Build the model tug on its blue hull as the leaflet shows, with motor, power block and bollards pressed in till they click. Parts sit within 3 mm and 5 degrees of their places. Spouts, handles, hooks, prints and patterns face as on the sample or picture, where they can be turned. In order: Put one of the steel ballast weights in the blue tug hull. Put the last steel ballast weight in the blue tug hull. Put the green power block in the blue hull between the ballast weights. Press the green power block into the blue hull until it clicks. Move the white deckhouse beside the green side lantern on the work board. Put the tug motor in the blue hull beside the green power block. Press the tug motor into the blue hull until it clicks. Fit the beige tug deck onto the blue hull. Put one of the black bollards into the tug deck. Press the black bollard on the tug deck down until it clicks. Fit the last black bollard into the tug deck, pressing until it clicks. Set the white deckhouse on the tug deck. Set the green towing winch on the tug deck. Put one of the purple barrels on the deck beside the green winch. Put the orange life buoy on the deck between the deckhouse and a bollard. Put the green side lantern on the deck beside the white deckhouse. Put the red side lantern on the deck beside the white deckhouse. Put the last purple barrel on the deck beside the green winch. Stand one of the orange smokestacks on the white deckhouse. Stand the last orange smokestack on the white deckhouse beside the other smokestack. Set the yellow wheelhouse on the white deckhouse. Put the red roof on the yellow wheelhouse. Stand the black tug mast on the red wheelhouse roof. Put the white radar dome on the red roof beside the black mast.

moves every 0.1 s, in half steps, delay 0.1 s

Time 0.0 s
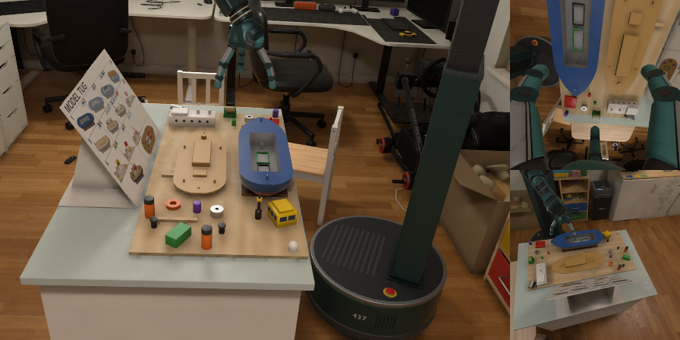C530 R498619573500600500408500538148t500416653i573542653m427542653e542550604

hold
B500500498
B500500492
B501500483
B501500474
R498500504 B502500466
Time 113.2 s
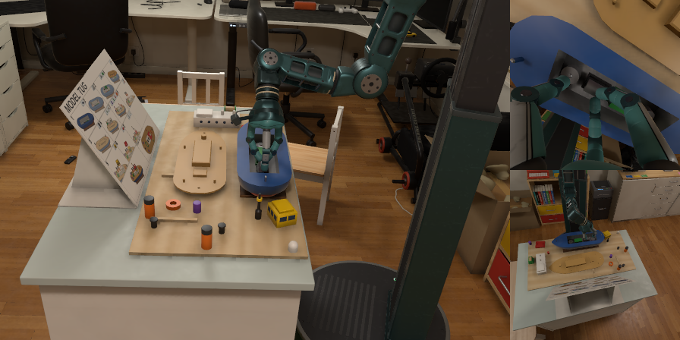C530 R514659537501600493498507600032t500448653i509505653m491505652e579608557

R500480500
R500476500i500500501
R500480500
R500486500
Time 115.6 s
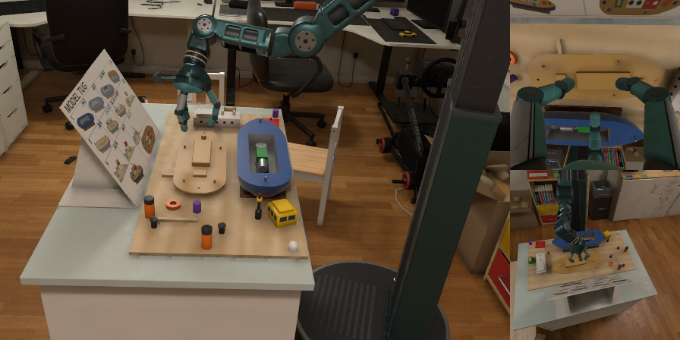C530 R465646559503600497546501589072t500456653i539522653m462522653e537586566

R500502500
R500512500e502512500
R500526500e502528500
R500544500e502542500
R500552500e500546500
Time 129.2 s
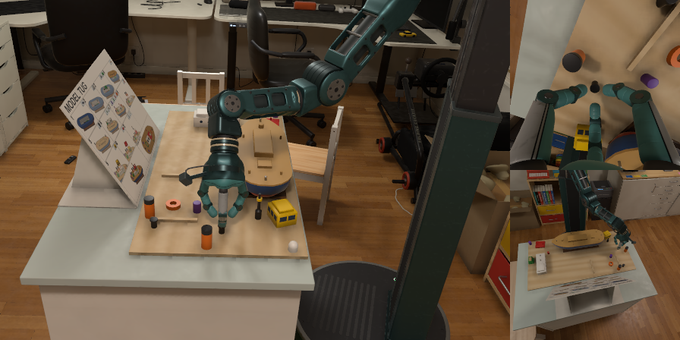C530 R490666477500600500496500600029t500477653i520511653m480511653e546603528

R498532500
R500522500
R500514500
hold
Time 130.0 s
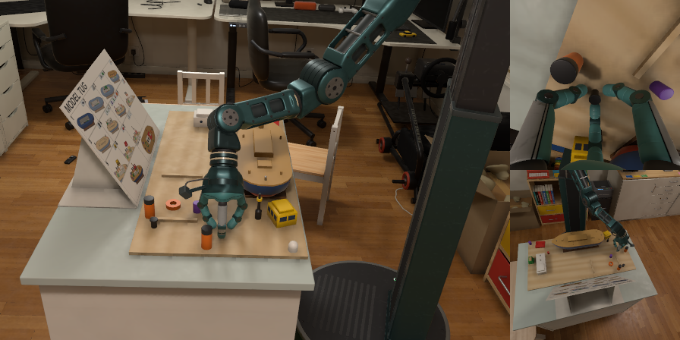C530 R489673477500600500496500600029t500477653i520511653m480511653e545601527

Rt500506500i495497500m505497500
Rt500506500i495497500m505497500
Rt500506500i495497500m505497500
Rt500506500i495497500m505497500
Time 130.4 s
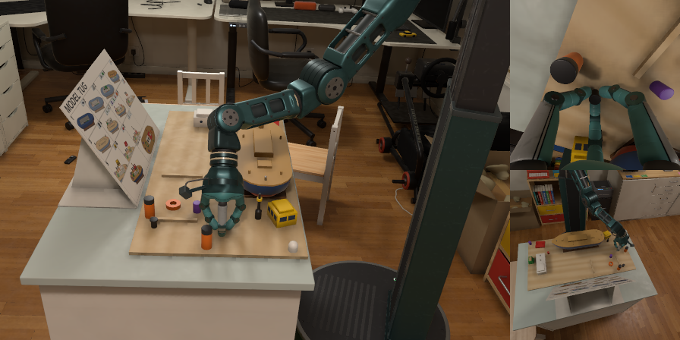C530 R490673477500600500496500600014t500486653i513508653m486508653e545601527

Rt500502499i498499499m502499499
Rt500505497i493496496m506496496
Rt500509495i488493493m512493493
Rt500512494i485491491m515492491
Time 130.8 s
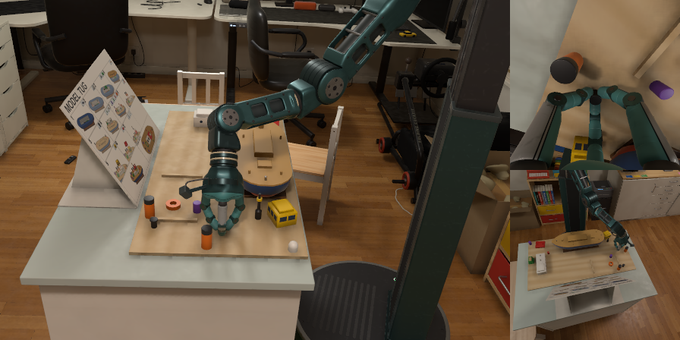C530 R490673477500600500496500600010t500488653i512507653m488507653e545601527

hold
hold
R500490500
R500478502500502500500
R503462506500504500500
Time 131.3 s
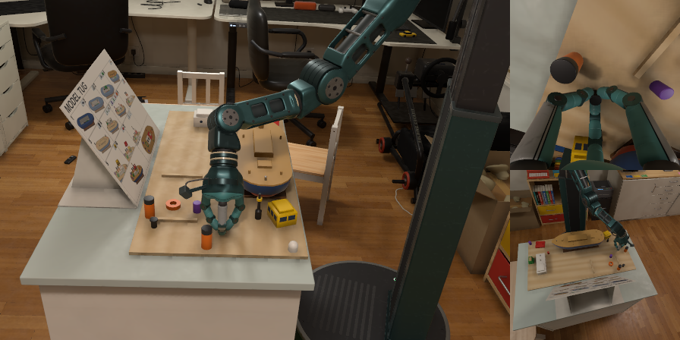C530 R490672477500600500496500600009t500488652i511506653m488507652e545602527

R511452513500510500500
R520448524500518500500
R527454535500526500500
R534458543500532498500
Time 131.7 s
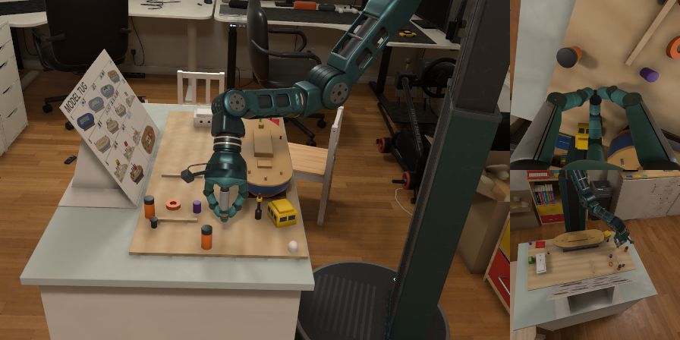C530 R491663479500600500503500600009t500488652i511506653m488507652e549606530

R540460548502536498500
R541464552502538498500
R541466552500538500500
R541468554500538500500
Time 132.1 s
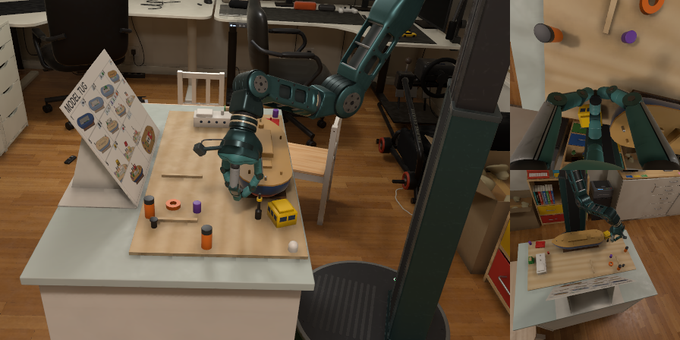C530 R499655489501600500527500596009t500488652i511506653m488507652e560614537

R541470552502536498500
R540472550502534498500
R538478546502530498500
R534490543502524500500
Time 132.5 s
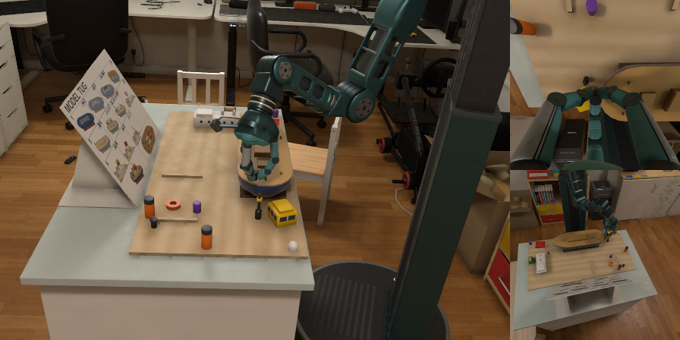C530 R508649500501600500551500586009t500488652i511506653m488507652e569620543

R529500537502518500500
R520508526500510500500
R509512511500504498500
R504510504
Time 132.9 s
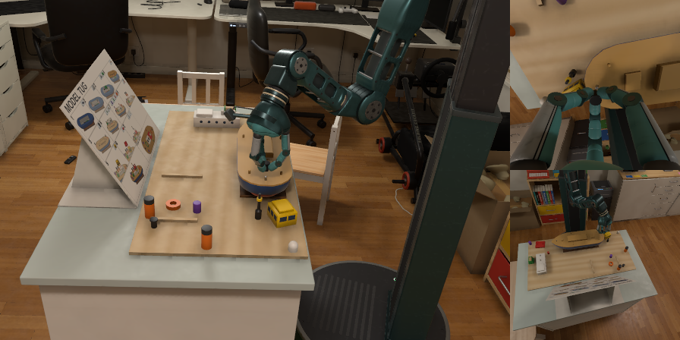C530 R514648507501600500563499578009t500488652i511506653m488507652e576622547

R500506500
hold
hold
hold
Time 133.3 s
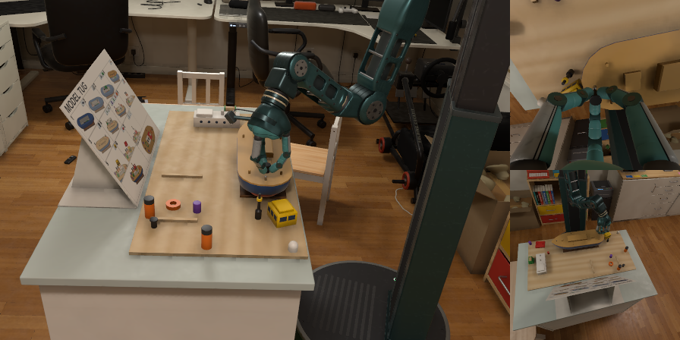C530 R514650508501600500563499578009t500488652i511506653m488507652e577622548

R500502500
R498506498500500502500
R498510498
R498512500
R500512502
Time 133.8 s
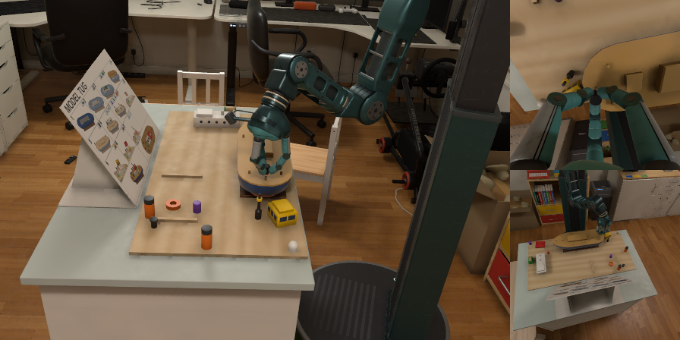C530 R514651507501600500563499578009t500488652i511506653m488507652e577622548

R500512502
R500512500
R500512500
R500514500
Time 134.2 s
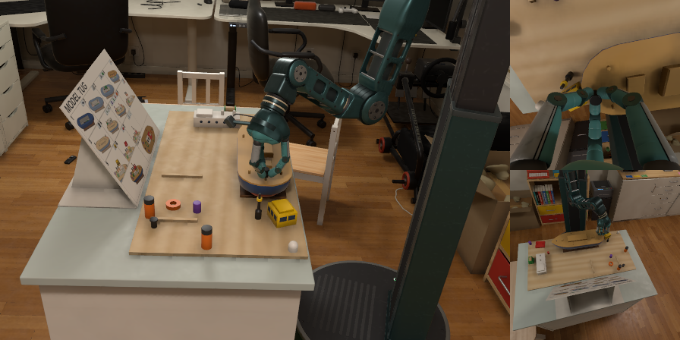C530 R514653508501600500563499578009t500488652i511506653m489507652e578623548

R500512500
hold
hold
Rt500516491i480489487m520489487
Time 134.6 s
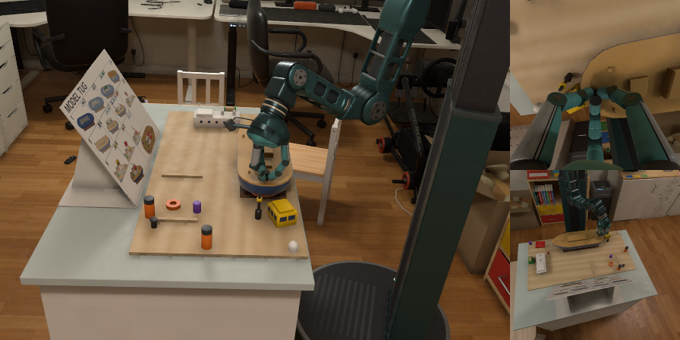C530 R514655508500600500563499578008t500488652i511506652m489507652e579623549

Rt500526483i469482474m531482474
R500504500t500531477i462479464m538478464
R500510500t500531477
R500518500
R502524500t500529479i464480466m538478464
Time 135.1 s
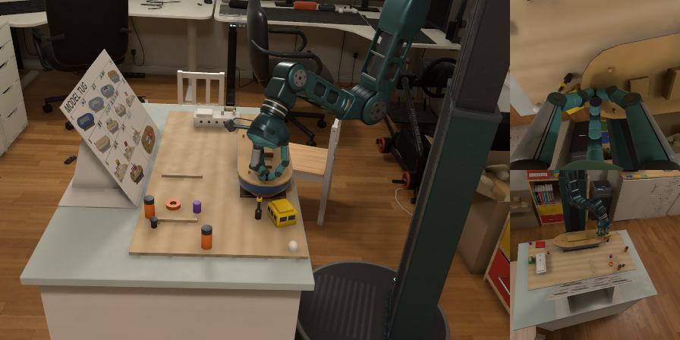C530 R514656508500600500563499578006t500490651i510506651m489507652e579623549

R502530500i464480466m538478465
hold
R502526502
R502516502
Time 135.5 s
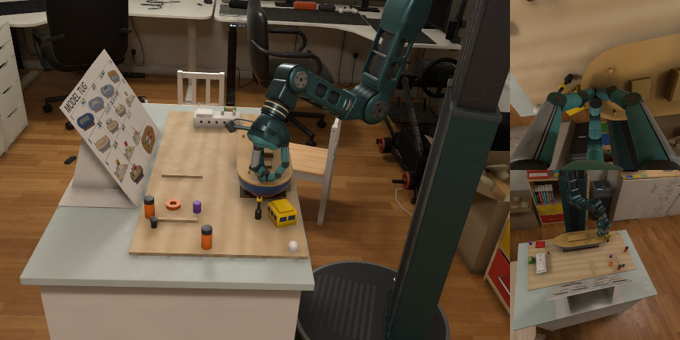C530 R514656507499600499563501578006t500491651i509505651m489506651e579623549

R502506502
R502500500
R502496500
hold
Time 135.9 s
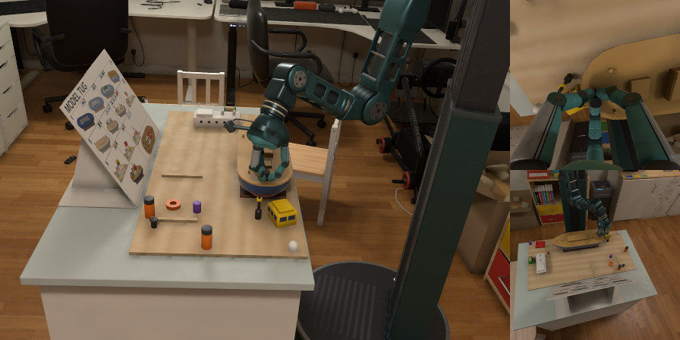C530 R514656507500600500563500578006t500490651i509505651m489507651e579623549

hold
R500498500
hold
Rt500520487i474485480m528484479
R500498500t500505498i493496497m507496497
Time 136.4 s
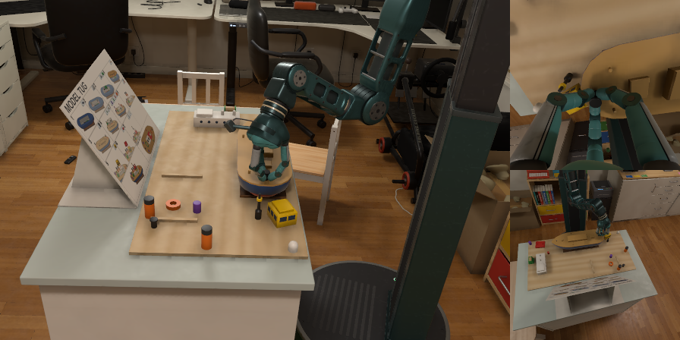C530 R514655507501600500563499578006t500490651i509505651m489507652e579623549

R500496500t500499500i501500500m499500500
Rt500499500
Rt500499499i501500499m499501499
Rt500499499i501501499m499501499
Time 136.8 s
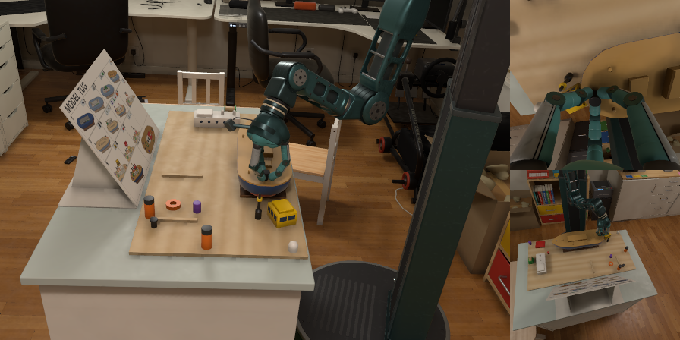C530 R514655507501600500563499578011t500487652i512507652m487508652e579623548

Rt500493500i506503500m495503500
Rt500490500i508505500m493504500
Rt500492501i507504501m495503501
hold
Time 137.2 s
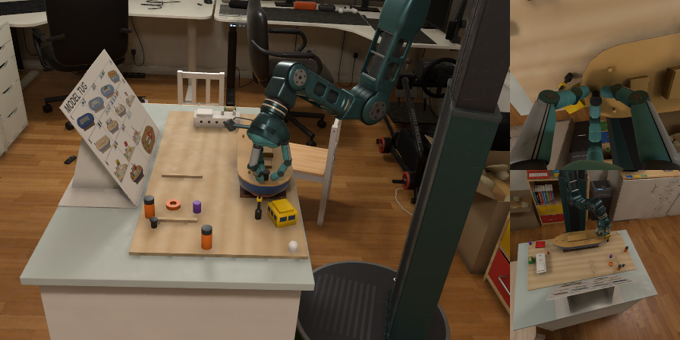C530 R514655507501600500563499578025t500479651i518510651m481511652e579623548

Ri501501501
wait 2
R500494500
R500486500
R500476500
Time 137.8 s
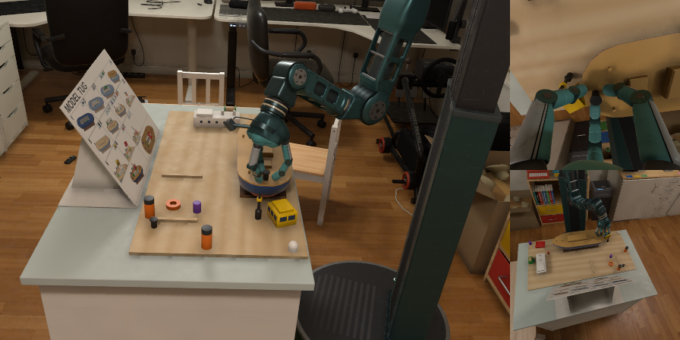C530 R514654507501600500563499578030t500477652i520512652m480512653e579623548

R500472500
R500476500
R500484500
hold
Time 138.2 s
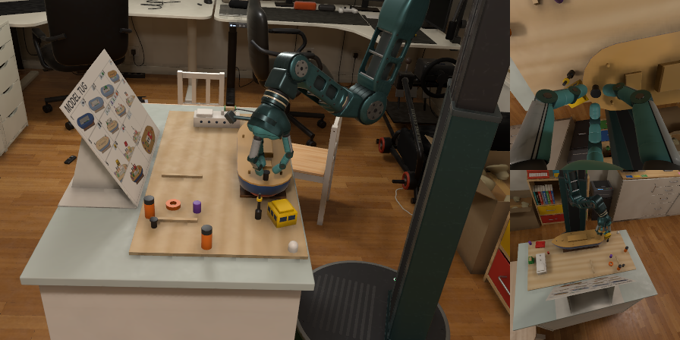C530 R514649507501600500563499578030t500477652i520512652m480512653e577622548

hold
hold
Rt500504500i496497500m505497500
hold
Rt500504500i495497500m505497500
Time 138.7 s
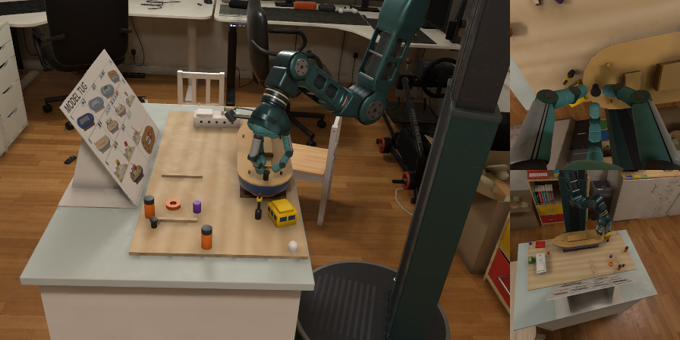C530 R514649507501600500563499578025t500479652i518511653m482510653e577622547

Rt500504501i495497500m505497500
Rt500504501i495497500m505497500
Rt500505500i495497500m505497500
Rt500506500i495497500m505497500
